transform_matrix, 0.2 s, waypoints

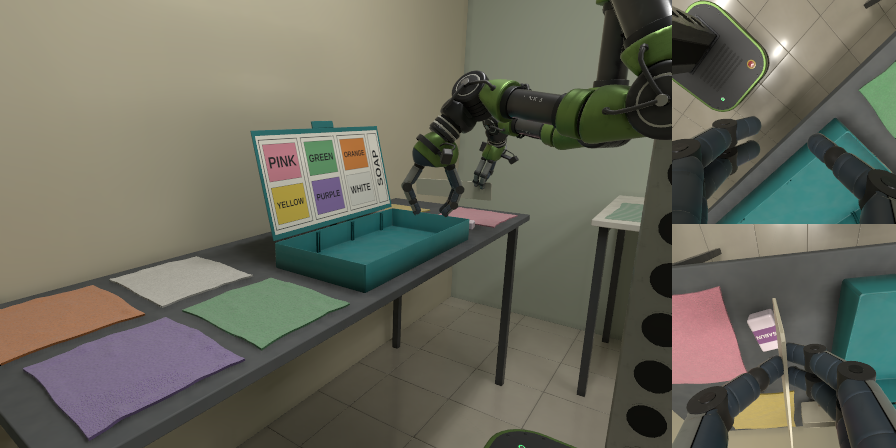R 439 -436 173, 31 -1 -95, 0 100 -1, 0, tips 0 -7 144, 12 7 146, -12 7 146. L 290 216 212, 3 0 -100, 79 61 3, 40, tips 0 29 146, 12 -28 146, -12 -28 146. Base. Camera -135 1057 399, 61 -76 -23, -78 -63 0
right matrix: -0.950 0.002 0.313 0.439 0.000 1.000 -0.006 -0.436 -0.313 -0.006 -0.950 0.173; gripper: 0.000; thumb: 0.000 -0.007 0.144; index: 0.012 0.007 0.146; middle: -0.012 0.007 0.146
left matrix: -0.613 0.789 0.034 0.290 0.790 0.613 0.003 0.216 -0.018 0.029 -0.999 0.212; gripper: 0.040; thumb: 0.000 0.029 0.146; index: 0.012 -0.028 0.146; middle: -0.012 -0.028 0.146
base: 0.000 0.000 0.000

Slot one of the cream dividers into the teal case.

right matrix: -0.954 0.002 0.299 0.446 0.001 1.000 -0.002 -0.438 -0.299 -0.002 -0.954 0.169; thumb: 0.000 0.018 0.129; index: 0.012 -0.016 0.133; middle: -0.012 -0.019 0.130
left matrix: -0.614 0.789 0.030 0.297 0.789 0.614 0.003 0.213 -0.016 0.025 -1.000 0.210; thumb: 0.000 0.030 0.145
base: 0.000 0.026 0.000
